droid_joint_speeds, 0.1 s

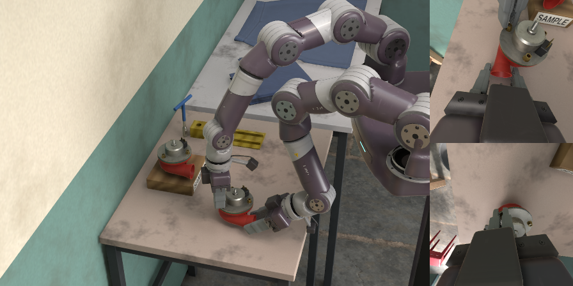R joints -21 59 28 63 -1 29 15, 496 -27 78, 1 0 -100, 10 -99 0, 8. L joints -34 78 26 101 10 -77 5, 407 4 27, 74 -29 -61, -37 -93 -1, 46. Torso joints 841. Base. Camera 506 1338 1269, 0 -81 -59, -100 2 -3

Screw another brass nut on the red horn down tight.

[-0.07, 0.05, -0.04, -0.05, -0.15, 0.06, -1.16, 0.75, 0.00, 0.00, 0.00, 0.00, 0.00, 0.01, 0.00, 0.60, 0.000, 0.000, 0.000, 0.00]
